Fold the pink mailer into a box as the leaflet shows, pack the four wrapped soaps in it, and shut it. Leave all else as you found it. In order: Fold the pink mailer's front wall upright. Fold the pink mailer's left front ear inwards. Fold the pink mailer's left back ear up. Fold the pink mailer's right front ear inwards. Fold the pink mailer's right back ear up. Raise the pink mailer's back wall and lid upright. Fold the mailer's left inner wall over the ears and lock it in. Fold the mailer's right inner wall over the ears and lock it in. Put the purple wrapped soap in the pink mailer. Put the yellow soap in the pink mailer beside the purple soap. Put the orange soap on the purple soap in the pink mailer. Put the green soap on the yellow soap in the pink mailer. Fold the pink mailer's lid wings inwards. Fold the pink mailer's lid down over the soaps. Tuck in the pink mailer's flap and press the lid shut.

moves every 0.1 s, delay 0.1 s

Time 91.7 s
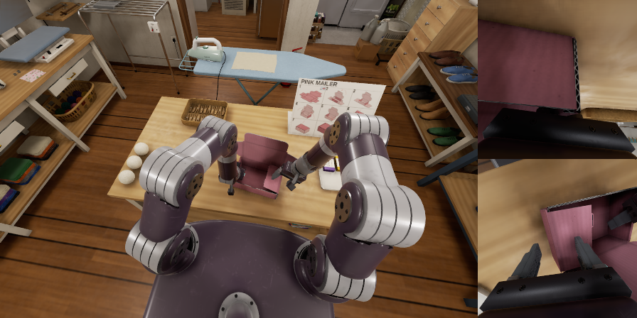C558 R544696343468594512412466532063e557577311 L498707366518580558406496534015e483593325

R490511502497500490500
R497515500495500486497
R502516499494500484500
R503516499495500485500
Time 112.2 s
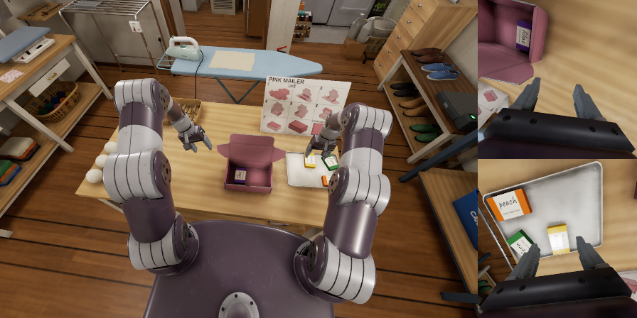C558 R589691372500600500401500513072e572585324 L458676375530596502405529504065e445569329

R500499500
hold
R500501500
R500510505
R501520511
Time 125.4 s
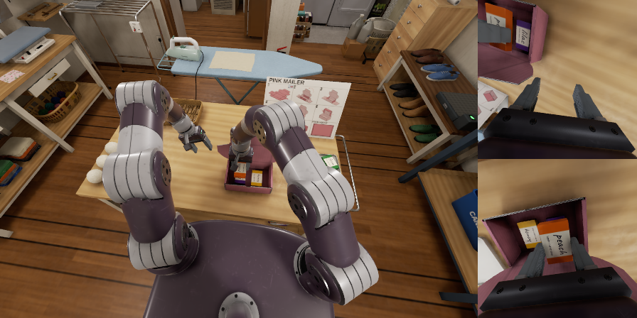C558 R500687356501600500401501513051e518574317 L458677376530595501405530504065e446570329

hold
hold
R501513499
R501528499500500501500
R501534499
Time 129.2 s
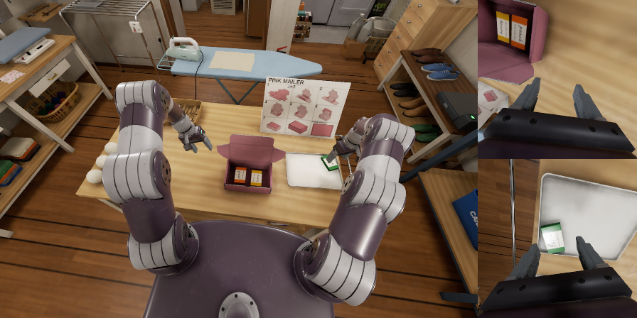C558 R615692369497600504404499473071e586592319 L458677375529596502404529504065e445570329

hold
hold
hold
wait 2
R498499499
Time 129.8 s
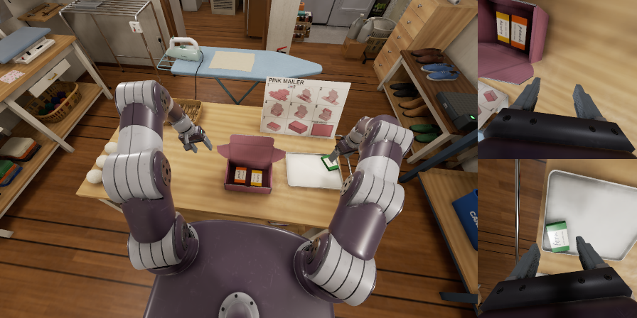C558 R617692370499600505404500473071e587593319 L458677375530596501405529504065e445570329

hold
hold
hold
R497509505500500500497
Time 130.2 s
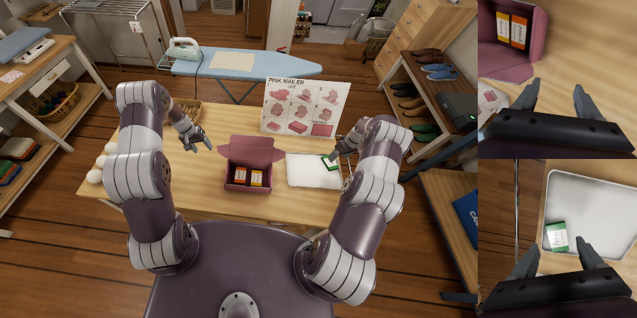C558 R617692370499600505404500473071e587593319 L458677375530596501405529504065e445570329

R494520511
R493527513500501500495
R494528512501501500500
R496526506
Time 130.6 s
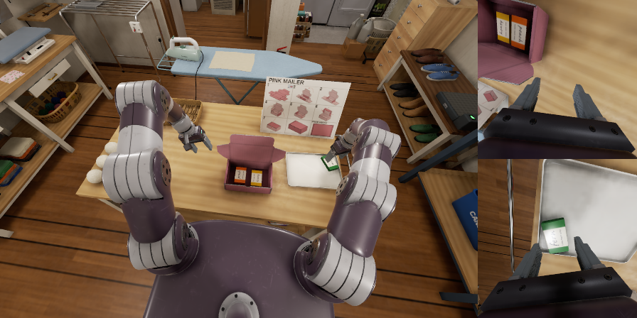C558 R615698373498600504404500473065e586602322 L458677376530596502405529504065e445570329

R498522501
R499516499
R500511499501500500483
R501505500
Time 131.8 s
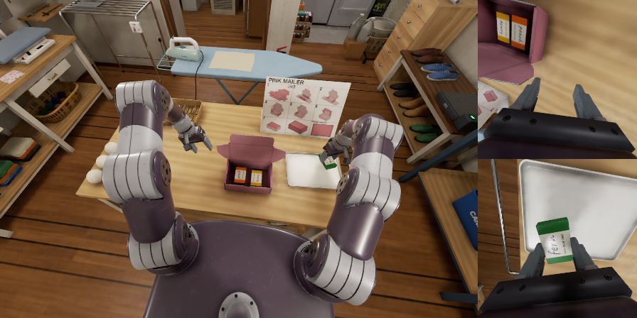C558 R603696370499600506403500478051e580590321 L458677375529596501404529504065e445570329

R440489467499506501500
R441489467499506501500
R441489468499506501500
R439489470500507501500
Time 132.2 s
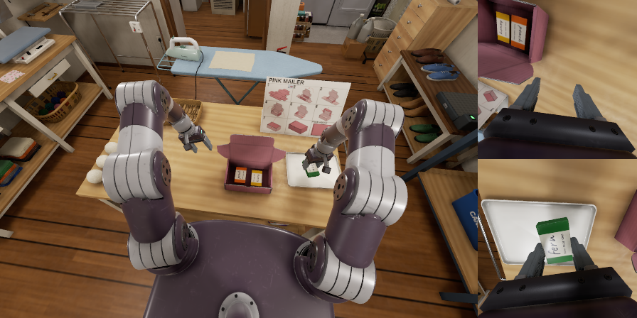C558 R581692359500600506401500486051e567574318 L458677375530596501405529504065e445570329

R438491476500510501500
R436495488499515501500
R434498501499517501500
R433499509500512501500
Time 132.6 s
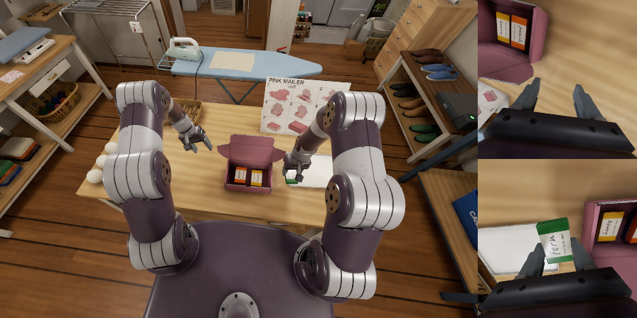C558 R552688349501600506400501502051e550567316 L458677376530596501405529504065e445570329

R435498512
R447498510
R461498507
R477499503
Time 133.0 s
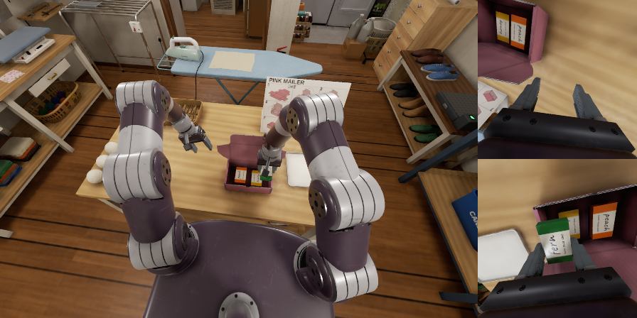C558 R527688353501600505401501513051e533569316 L458677375530596501405530504065e446570329

R489499502
hold
hold
R500499499
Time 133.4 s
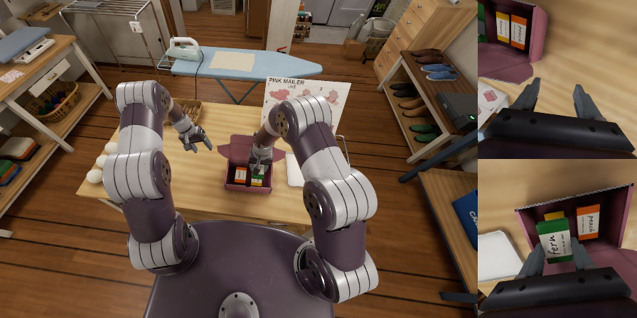C558 R520688355501600506401500513051e529570316 L458677376530596501405530504065e446570329

hold
R501501499
R501514499
R501528499
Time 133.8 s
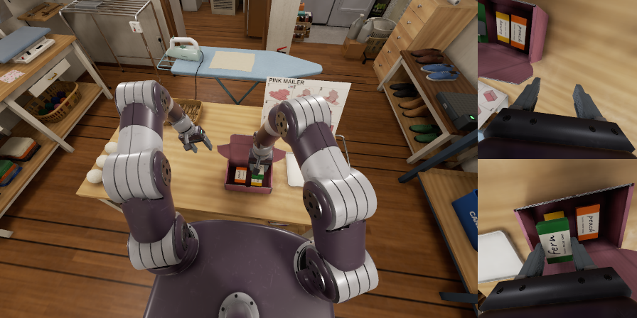C558 R520689355501600506401500513051e529570316 L458677376530595502405530504065e446570329

R501533500
R501531499
R501522498
R501513498500500500500
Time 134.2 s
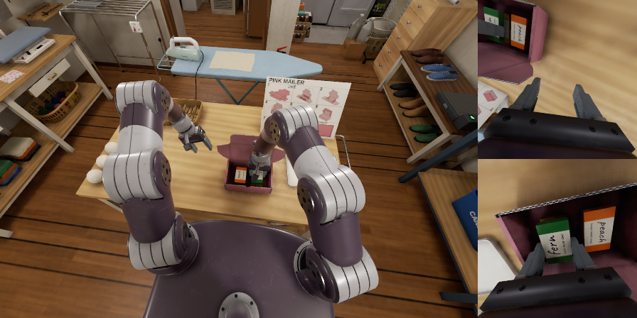C558 R520702354501600505401500513051e528581321 L458677375530596501405530504065e445570329

R500506499
R500502500500500500513
hold
hold
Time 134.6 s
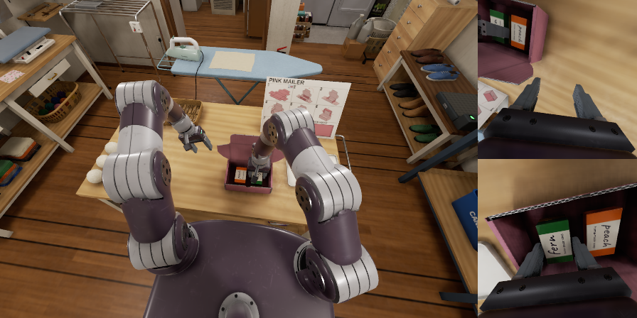C558 R520705355501600505401500513064e527584322 L458677376530595502405530504065e445570329

hold
R501496498
R501481498
R503465498500500501500
R513460496501501503503
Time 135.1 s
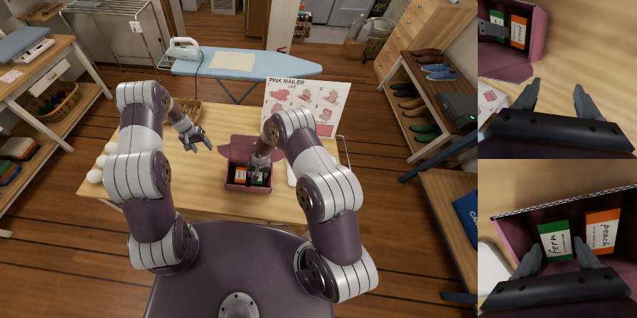C558 R520702354501600505401500513064e528581321 L458677375530595501405530504065e445570329

R525464493500502506500
R539477490500502509500
R548488488500503511500
R552494487501503512500
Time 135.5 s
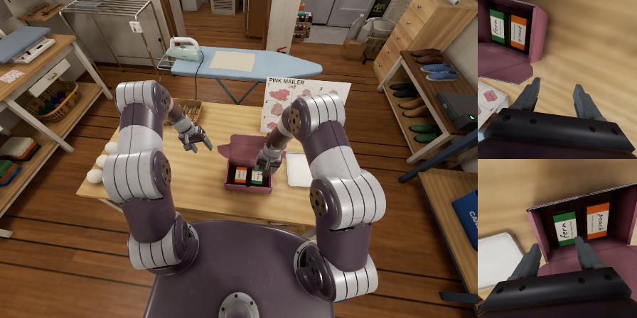C558 R530688352493600506401492515067e538569316 L458677376530595501405530504065e446570329

R552494488501503512500
R551492491501503510500
R550489497500502509500
R544484512500501505500
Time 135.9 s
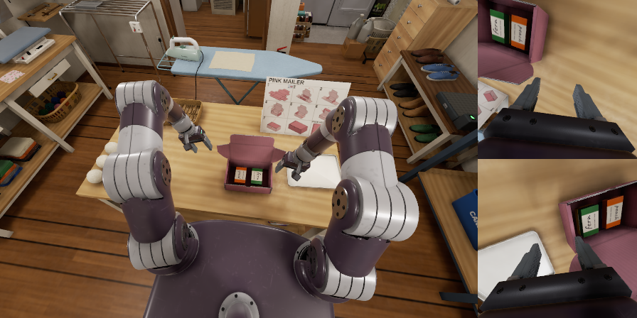C558 R551685348476597509405475519067e558567311 L458677376530595501405530504065e445570329

R536481525
R520484532
R505490531
R498495522
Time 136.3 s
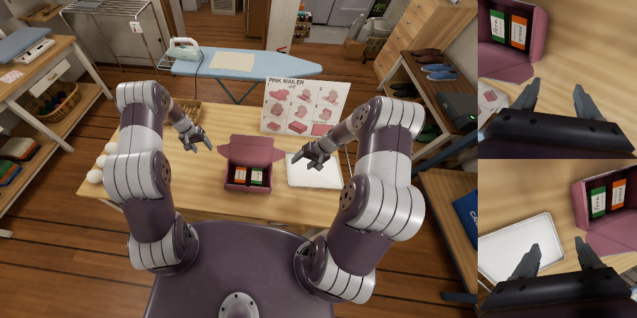C558 R565679355471595509407470520067e568568312 L458677376530596502405529504065e445570329

R498497510
R500498503
hold
hold
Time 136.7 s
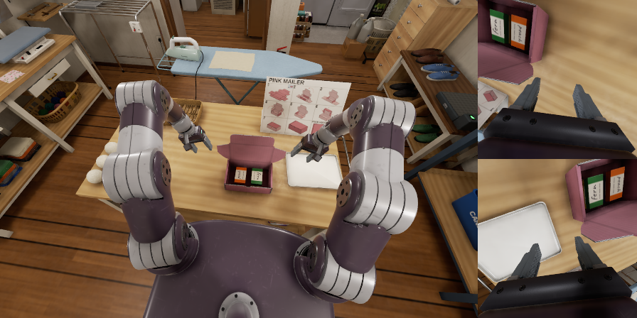C558 R566677363472595509407470520067e567570314 L458677375530596501405530504065e445570329

hold
R490500503 L510499502
R482499505 L520499503
R484499503 L518500500
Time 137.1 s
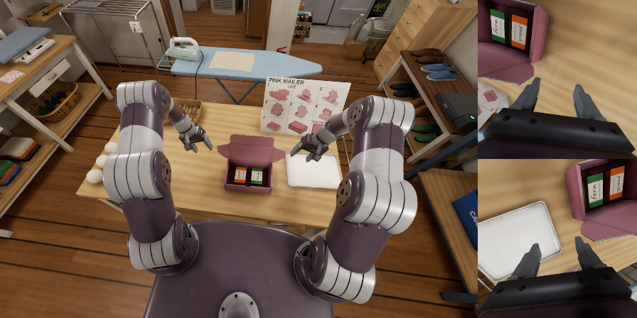C558 R564678364472595509407470520067e566570314 L460677376530596502405530504065e446570329

R490499498 L510500496
R492499493 L506499492
R491499490 L506499489500501500503
R490500487 L507499485500501499503
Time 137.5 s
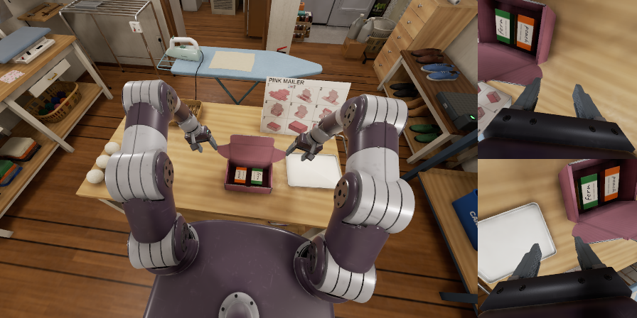C558 R560677364472596509406471520066e563569314 L464677375529596502404529504064e449569329

R488500484 L508499482
R487500481 L509500479
R484501480 L512500477
R478500482 L517499478
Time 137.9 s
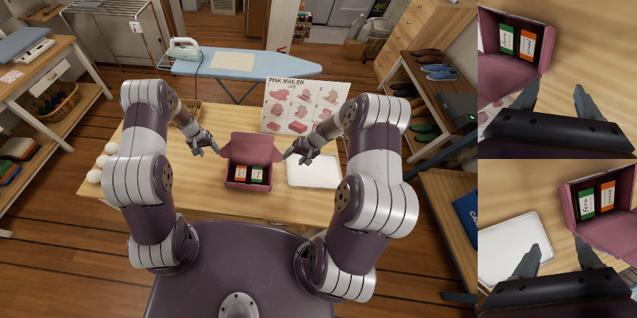C558 R556677359472596509406471520067e561566312 L466677370529596502404529504066e450567326

R474499486 L522499482
R472499495504499500500 L527499490504501499500
R476499502507498500500 L524499497507502499500
R501499499502499501500 L499499499501501500500
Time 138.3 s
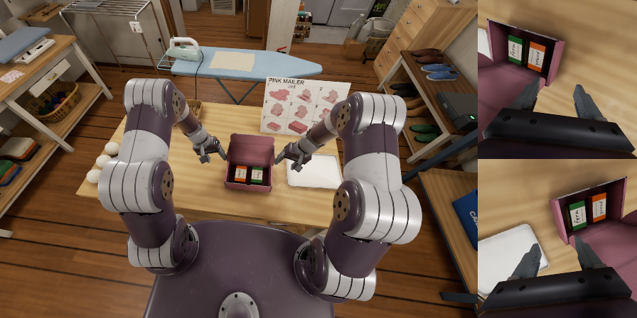C558 R547677353472596510406471520067e555563309 L474677362529596502404529505067e456564322

R528499494495501501500 L472498500494499500500
R537499494494501501500 L463499502
R532500496 L468500502498499500500
R521499497 L479499501
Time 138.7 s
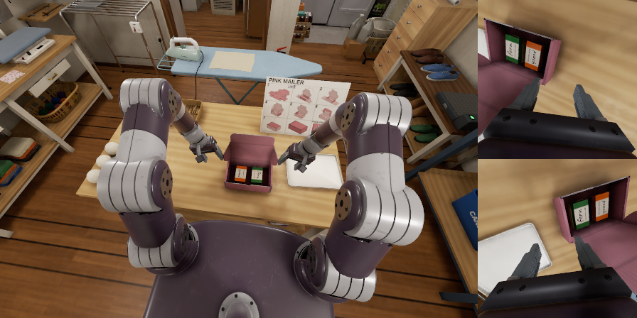C558 R552677352471595509407470520067e560564309 L469677362530595502405529505067e451564323

R512499497 L488499500
hold
hold
hold
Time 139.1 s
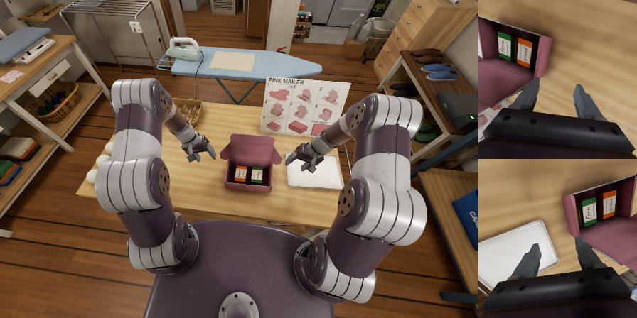C558 R558677352471595509407470520067e563564309 L463677363530596502405529504067e448565323

R500499513502499499500 L503499512501501500500
R499499526503498499500 L507499524502503500500
R498499531503497499500 L508500529503503500500
R497499528503497499500 L509500526503502499500
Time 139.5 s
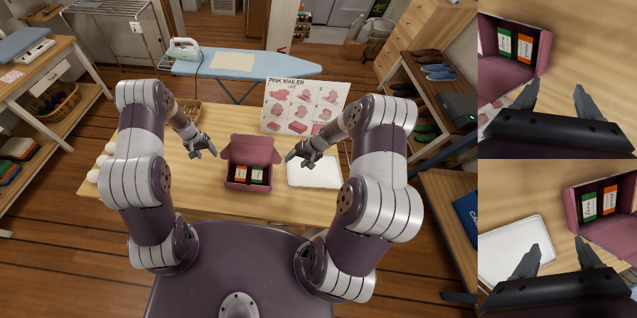C558 R558677358472595510406471518067e563566312 L464677369529596502405529507067e449567326

R492499516 L511499514503501499500
R486499505502500500500 L515498502
R482498501 L517498497
R482498500 L518498496500500500500
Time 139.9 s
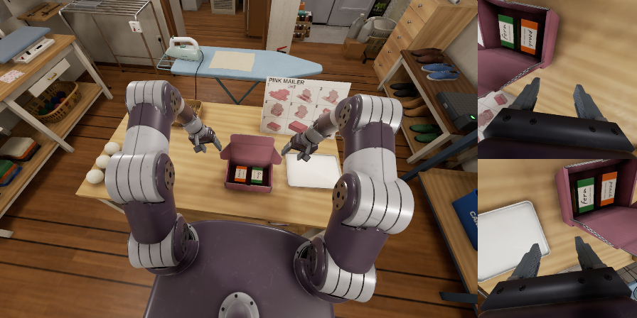C558 R554678365473595512405471515067e560568314 L469677375530595505405530510067e452569327

R483499501 L517499497
R485500502 L516500498
R488500501 L512500498
R491500500 L509500498
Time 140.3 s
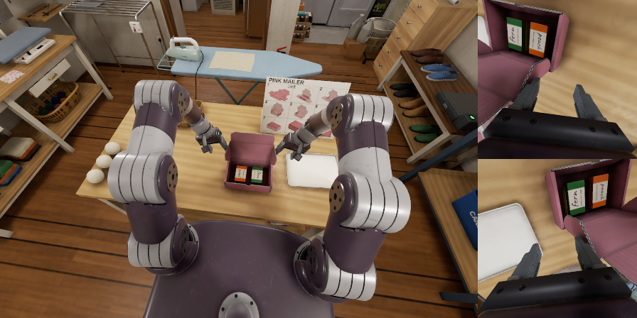C558 R547677366473595512405471514067e556568315 L477677375530595504405530510067e456569328

hold
R496500499
hold
hold
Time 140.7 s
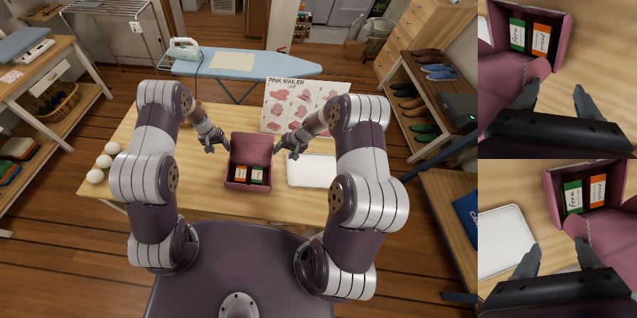C558 R546677367473595513405471515066e555568315 L478677374530595505405529509066e457568328

hold
R495502490 L502502490
R494505481 L502504480
R493509474 L501508473
R493514472 L501513472
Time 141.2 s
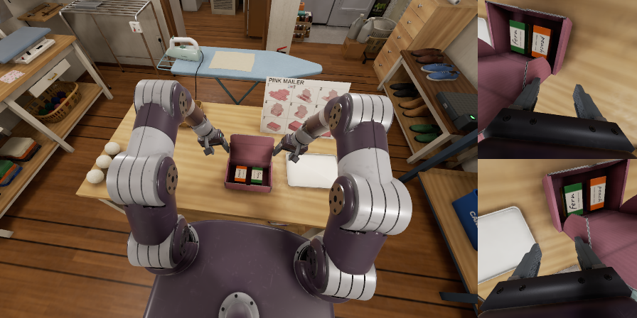C558 R546677364473595514405471515066e555567313 L478677371530595506405530509065e456567326

R493519474 L501518473
R493523477 L502523476
R493527482 L503526480
R493528485 L503528483
